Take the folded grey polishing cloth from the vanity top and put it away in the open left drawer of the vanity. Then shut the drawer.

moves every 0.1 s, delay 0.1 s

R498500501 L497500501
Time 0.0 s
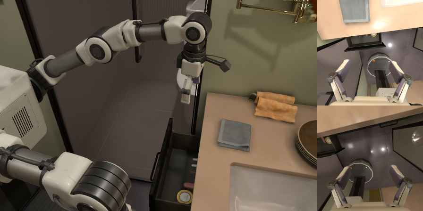C542 R483649306500600500463500407096e410607336 L530641421500600500463500407096e460613449

L500505502499500499500
L505512504499499496495
L513523507498499493500
L521534510496498489497
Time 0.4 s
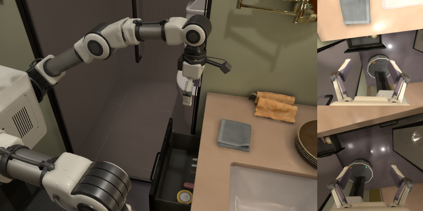C542 R483649306500600500463500407096e410607336 L532644422503600499463500407091e459611451

L528542511495498487500
L533544511495497485497
R499499500 L537543509495497485500
L540539507495497485496
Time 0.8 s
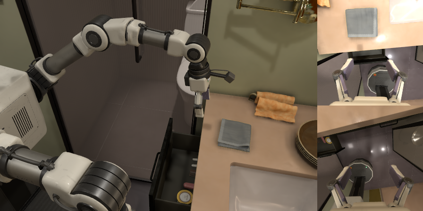C542 R483649307500600500463500407096e410607336 L544661426520598493466500406085e457606456

L543535504495498485500
L545530501495498485500
L539522500496498487500
L528514499497498490500
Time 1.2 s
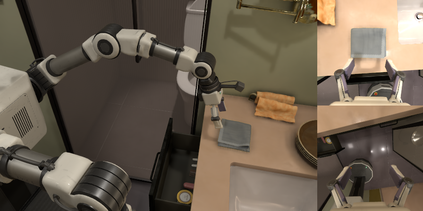C542 R483649306500600500463500407096e410608336 L562675427538591487469500405081e464615458

L515506499
L506501500
L501499500
hold
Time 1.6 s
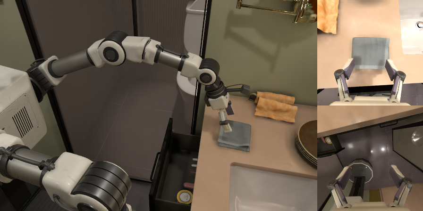C542 R483649306500600500463500407096e410607336 L568678427544589486470500404081e468621457

L498499500500500499500
hold
hold
L502507499500502500500
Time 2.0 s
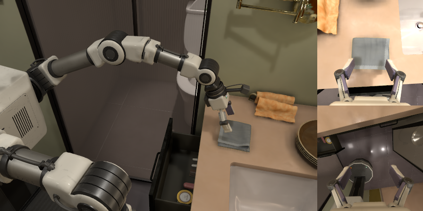C542 R483649306500600500463500407096e410607336 L568678427545588486470500404081e468620458

L505515498500504500500
L507520498500504500500
L507518499500504499500
L506515498
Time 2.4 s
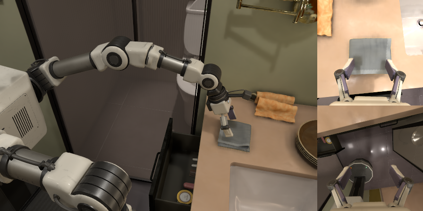C542 R483649306500600500463500407096e410608336 L570684426544588484466500406081e470625457

L505513498
L504511498
L503510498
L501505499
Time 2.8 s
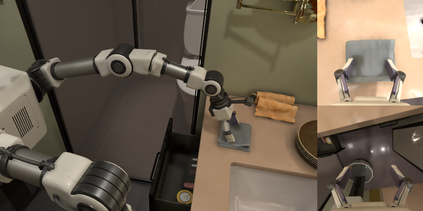C542 R483649306500600500463500407096e410607336 L573690425544588483465500406081e473632456

L499503500
L499503500500500500497
L499503500500500501496
R499500501 L499503500500500500509
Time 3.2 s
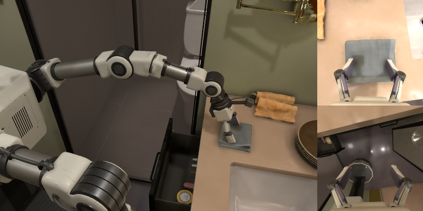C542 R483649306500600500463500407096e410608336 L574690425544588483464500407078e474634456

hold
hold
L498503501
hold
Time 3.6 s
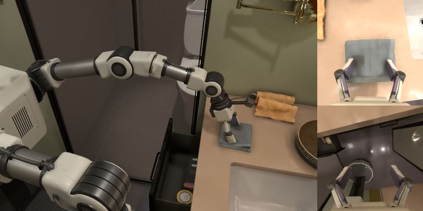C542 R483649306500600500463500407096e410608336 L574690425545588483464500407080e474634456

hold
L498500501500500501490
L497497501500500501490
L497497502500500500490
L496498502500500500490
